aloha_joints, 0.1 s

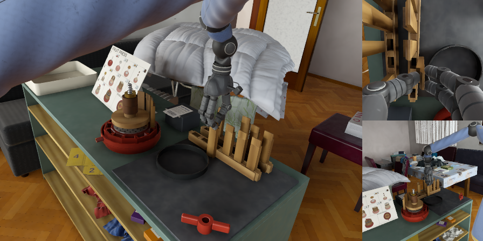R joints 117 16 -127 88 -62 26 -22, 861 -70 159, 0 0 -100, -100 -3 0, 6, tips 0 -16 177, 15 12 179, -15 13 179. Torso joints 602. Base. Camera 229 -636 600, 57 68 -47, 78 -62 6
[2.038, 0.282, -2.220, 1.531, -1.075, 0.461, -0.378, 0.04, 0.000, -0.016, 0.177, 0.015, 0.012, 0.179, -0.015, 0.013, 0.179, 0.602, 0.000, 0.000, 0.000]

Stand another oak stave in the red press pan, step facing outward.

[2.040, 0.283, -2.219, 1.532, -1.076, 0.462, -0.378, 0.00, 0.000, 0.006, 0.166, 0.015, -0.004, 0.171, -0.015, -0.003, 0.171, 0.602, 0.000, 0.000, 0.000]
